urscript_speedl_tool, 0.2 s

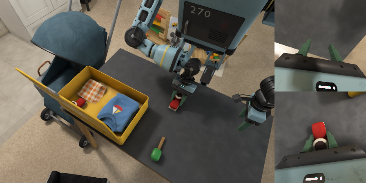R 210 777 474, -24 90 -35, -82 1 57, 41. L 434 655 300, -5 100 -8, 44 9 89, 60. Base. Camera 806, 0 82 57, 100 0 0

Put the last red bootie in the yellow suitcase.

speedl(in_tool([0.023, 0.001, -0.073, 0.00, 0.00, 0.00]), a=5) # right
rq_move(167) # right
speedl(in_tool([0.000, 0.000, 0.000, 0.00, 0.00, 0.00]), a=5) # left
rq_move(115) # left
set_base([0.000, 0.000, 0.00])
